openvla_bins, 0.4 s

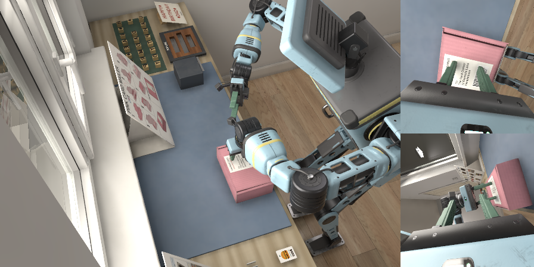R 123 -83 1519, -21 80 -57, 10 60 80, 55. L 146 81 1505, -5 45 89, 95 -25 18, 48. Base. Camera 1326, -4 -62 -79

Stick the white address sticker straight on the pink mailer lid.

128 128 128 128 128 128 126 137 153 115 127 128 128 180 128 128 128
